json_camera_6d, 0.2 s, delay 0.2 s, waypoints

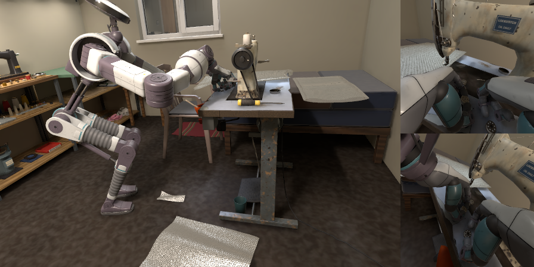R 132 -247 1525, 8 92 39, 91 -23 35, 14, tips 24 34 133, 26 83 135, 8 54 93. L 178 -275 1581, 30 91 -29, -93 21 -30, 8, tips 25 -37 134, 27 -76 135, 9 -56 78. Base. Camera 1132, -8 -92 -39
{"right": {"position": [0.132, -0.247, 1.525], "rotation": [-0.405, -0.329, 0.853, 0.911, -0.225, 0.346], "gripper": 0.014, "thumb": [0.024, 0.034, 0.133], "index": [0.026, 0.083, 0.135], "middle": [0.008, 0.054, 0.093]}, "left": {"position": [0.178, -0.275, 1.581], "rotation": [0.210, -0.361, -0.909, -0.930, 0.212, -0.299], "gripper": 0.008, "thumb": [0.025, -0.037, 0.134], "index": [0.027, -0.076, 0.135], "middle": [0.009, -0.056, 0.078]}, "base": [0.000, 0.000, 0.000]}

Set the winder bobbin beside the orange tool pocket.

{"right": {"position": [0.132, -0.252, 1.522], "rotation": [-0.405, -0.321, 0.856, 0.911, -0.225, 0.347], "gripper": 0.014, "thumb": [0.024, 0.035, 0.132], "index": [0.026, 0.083, 0.135], "middle": [0.008, 0.054, 0.093]}, "left": {"position": [0.178, -0.274, 1.581], "rotation": [0.208, -0.359, -0.910, -0.929, 0.219, -0.299], "gripper": 0.000, "thumb": [0.026, -0.042, 0.131], "index": [0.027, -0.072, 0.134], "middle": [0.009, -0.056, 0.079]}, "base": [0.000, 0.000, -0.001]}
